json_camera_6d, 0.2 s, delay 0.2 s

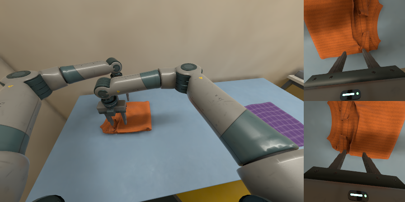R -196 128 602, -1 70 71, 100 -6 7, 66. L -213 -14 744, -1 71 71, -100 6 -6, 65. Base. Head 0 45. Camera 1429, 0 -70 -71
{"right": {"position": [-0.196, 0.128, 0.602], "rotation": [-0.086, -0.712, 0.697, 0.996, -0.055, 0.066], "gripper": 0.066}, "left": {"position": [-0.213, -0.014, 0.744], "rotation": [0.086, 0.704, -0.705, -0.996, 0.057, -0.065], "gripper": 0.065}, "base": [0.000, 0.000, 0.000], "head": [-0.001, 0.784]}

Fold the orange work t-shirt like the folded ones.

{"right": {"position": [-0.101, 0.130, 0.617], "rotation": [-0.084, -0.708, 0.701, 0.996, -0.058, 0.061], "gripper": 0.065}, "left": {"position": [-0.117, -0.016, 0.762], "rotation": [0.085, 0.705, -0.704, -0.996, 0.058, -0.062], "gripper": 0.065}, "base": [0.000, 0.000, 0.000], "head": [-0.001, 0.784]}
